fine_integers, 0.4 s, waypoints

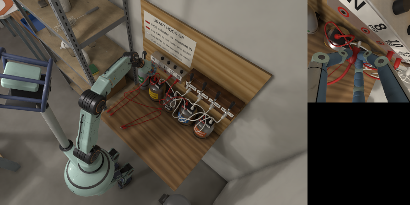R 618 59 395, 54 -22 -81, 1 -96 27, 6, tips 0 -22 145, 5 2 147, -4 3 146. Base. Camera 4 -505 1444, 36 33 -87, 68 -74 0
61811,5928,39463,27630,1227,8174,576,0,-2216,14504,537,166,14687,-400,275,14621,0,0,0

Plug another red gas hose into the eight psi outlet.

61899,5924,38878,27626,1250,8164,2186,0,-218,13505,-2363,-1431,12190,2297,-1322,12222,17,-1,1
